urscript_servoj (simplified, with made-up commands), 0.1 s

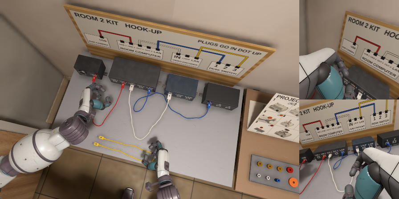R joints 9 18 -37 133 7 -66 68, 455 98 152, 8 69 -72, 99 -11 0, 14, tips 24 34 133, 26 82 135, 9 54 93. L joints 9 62 -8 130 18 -68 117, 614 381 271, 60 -40 -70, -55 -84 2, 14, tips 24 -34 133, 26 -83 135, 8 -54 93. Torso joints 556. Base. Camera 437 80 1160, 26 11 -96, 41 -91 0
right: servoj([0.1580, 0.3163, -0.6374, 2.3160, 0.1252, -1.1490, 1.1831])
right: rq_move(226)
right: set_thumb([0.024, 0.034, 0.133])
right: set_index([0.026, 0.082, 0.135])
right: set_middle([0.009, 0.054, 0.093])
left: servoj([0.1632, 1.0791, -0.1392, 2.2746, 0.3163, -1.1835, 2.0443])
left: rq_move(226)
left: set_thumb([0.024, -0.034, 0.133])
left: set_index([0.026, -0.083, 0.135])
left: set_middle([0.008, -0.054, 0.093])
set_torso([0.556])
set_base([0.000, 0.000, 0.0000])

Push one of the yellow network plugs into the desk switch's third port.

right: servoj([0.1571, 0.3190, -0.6349, 2.3170, 0.1287, -1.1470, 1.1833])
right: set_middle([0.009, 0.055, 0.092])
left: servoj([0.1710, 1.0753, -0.1458, 2.2760, 0.3125, -1.1923, 2.0432])
left: rq_move(225)
left: set_thumb([0.024, -0.034, 0.134])
left: set_index([0.025, -0.083, 0.135])
set_base([0.004, 0.021, 0.0955])
